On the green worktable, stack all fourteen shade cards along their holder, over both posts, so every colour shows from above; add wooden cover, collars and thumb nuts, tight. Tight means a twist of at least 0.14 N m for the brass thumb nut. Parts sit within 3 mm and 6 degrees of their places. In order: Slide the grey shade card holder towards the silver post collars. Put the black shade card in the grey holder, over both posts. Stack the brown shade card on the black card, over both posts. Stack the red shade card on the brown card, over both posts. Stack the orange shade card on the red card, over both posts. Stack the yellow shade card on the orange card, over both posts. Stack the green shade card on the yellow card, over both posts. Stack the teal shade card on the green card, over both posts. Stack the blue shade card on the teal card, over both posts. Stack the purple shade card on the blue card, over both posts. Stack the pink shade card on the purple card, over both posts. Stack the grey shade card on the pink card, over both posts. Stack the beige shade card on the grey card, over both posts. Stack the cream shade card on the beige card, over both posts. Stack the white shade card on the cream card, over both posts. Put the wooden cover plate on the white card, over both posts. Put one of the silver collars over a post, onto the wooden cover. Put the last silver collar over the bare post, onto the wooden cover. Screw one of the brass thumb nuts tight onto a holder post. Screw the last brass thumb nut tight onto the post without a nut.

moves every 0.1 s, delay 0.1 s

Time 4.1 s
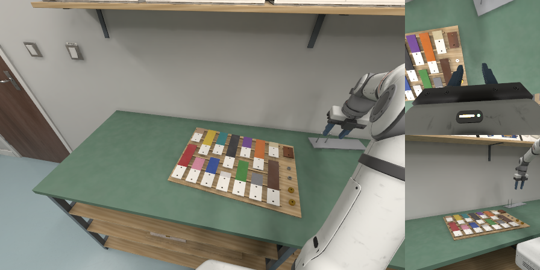C541 R632616385509597522593500464044e573533297

R537506553510507496500
R537506552510507495500
R537511550510507495500
R535519548509507495500
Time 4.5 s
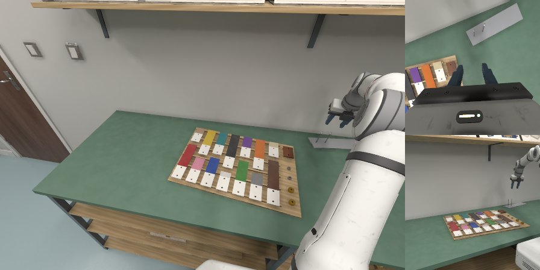C541 R648619407517593533589500454044e583546311

R532530544509507495500
R527538538509506495500
R521543529507505495500
R516542522506504496500
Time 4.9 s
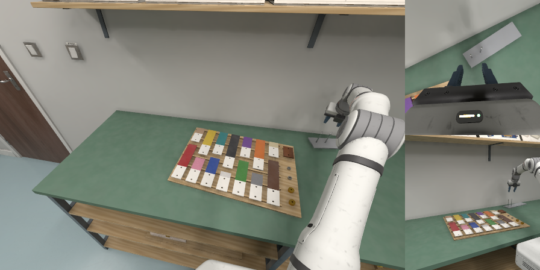C541 R661634424526587541584500446044e591564323

R510533516504502497500
R506521509503501498500
R503509504
hold
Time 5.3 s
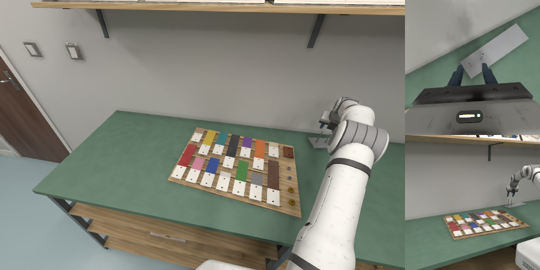C541 R665646430530584545583500444044e595575328

hold
hold
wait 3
R500505503
R501513507
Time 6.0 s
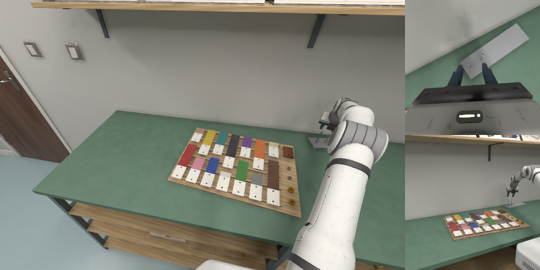C541 R665646430531584545583500444044e595576329

R501523510
R501528511
R501528509
R501527507
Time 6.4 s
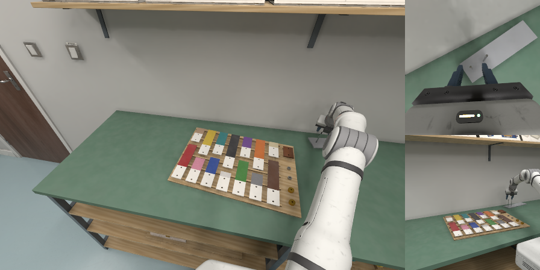C541 R665655434531584545583500444044e596584332

R501525504
R500524502500499500480
R500521501
R501516500
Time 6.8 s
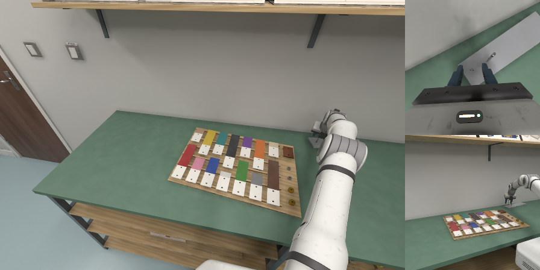C541 R665666436530584545583500444044e597592334

R500509500
hold
hold
R500499500500500500476
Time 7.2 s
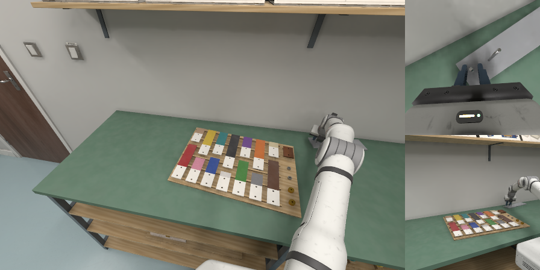C541 R665671436530584545583500444024e597595335

hold
R500500499
hold
hold
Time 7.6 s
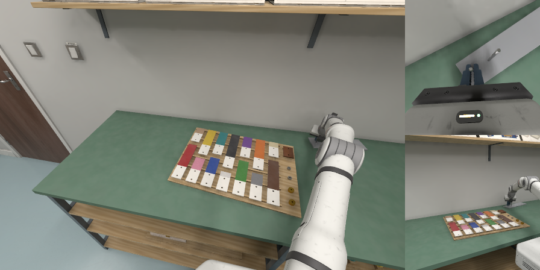C541 R665671436530584545583500444006e597595335

hold
R498500496
R496500491500499500500
R494500483500497500500
R491500477500496500500
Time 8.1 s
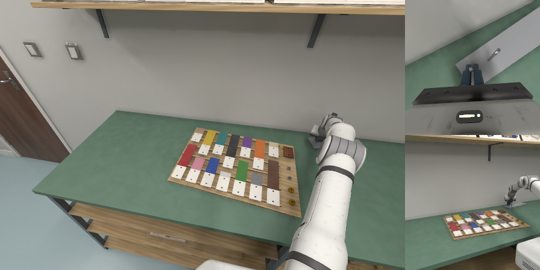C541 R665671435530584546583500445006e597592334

R489501472499496500500
R486501469499495500500
R484500464499494500500
R483500461499494501500
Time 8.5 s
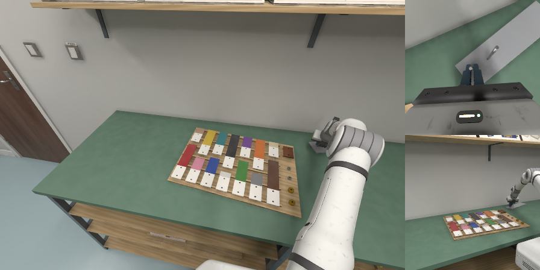C541 R661671425528583548587499450006e596579329

R483500460500493501500
R483499460498493501500
R483499460499493500500
R483499460499493500500
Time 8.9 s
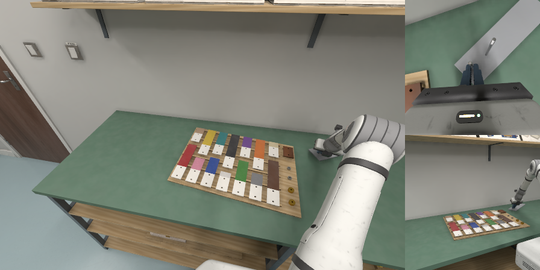C541 R656671410523583550591500458006e595566321

R483499459499494500500
R483498460499494501500
R482499460499493500500
R483498461499493500500
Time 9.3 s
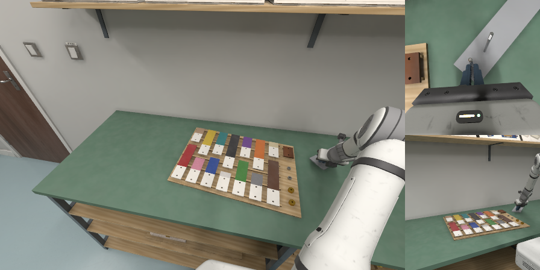C541 R650671395518584552594500467006e595556313

R482498461500494501500
R485498463500494501500
R487501464499494500500
R489501471500495500500
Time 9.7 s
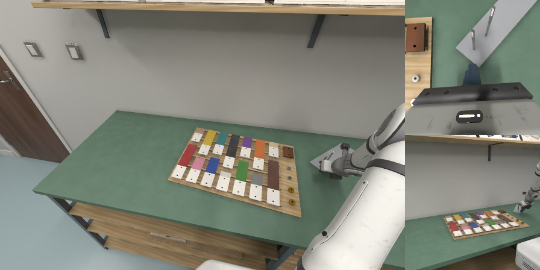C541 R644671379514584553597500475000e594549305

R494500485
R498501496
hold
hold
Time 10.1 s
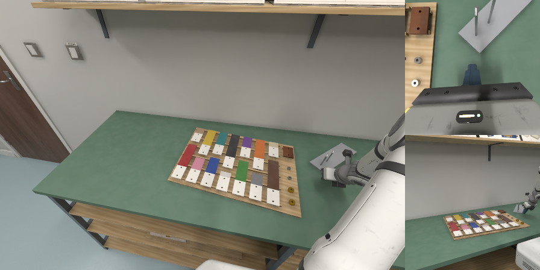C541 R641671372511584554598500479000e593546302

R500491500
R500480500
R499463499
R500453500500500500540
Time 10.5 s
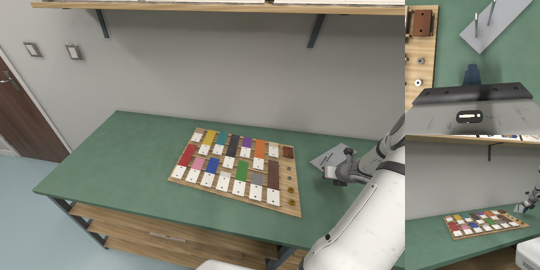C541 R641667372511584553598500479000e592544300

R501459504498502501540
R503473508495504502540
R505482511494504502535
R505484511494505502500
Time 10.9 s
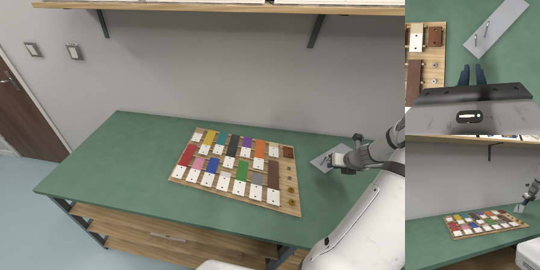C541 R642650373512586550597500477018e585537295

R505490511491507503500
R506497514488509504500
R507501516487511505500
R507502516487512505500
